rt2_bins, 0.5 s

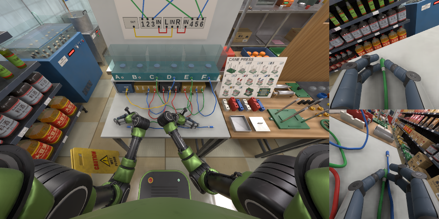R 451 -209 839, -15 -93 -34, -86 -5 50, 5, tips 0 -7 145, 12 19 147, -12 12 146. L 491 325 835, 11 94 -33, 89 -24 -38, 7, tips 0 8 145, 12 -20 147, -12 -13 146. Base. Head 0 55. Camera 104 -1 1503, 57 0 -82, 0 -100 0

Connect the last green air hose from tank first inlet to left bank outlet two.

0 134 155 136 128 128 128 255 128 131 127 128 128 128 128 128 128 128 128 128 128 128 128 255 128 128 128 128 128 128 128 128 128 128 128 128 128 128
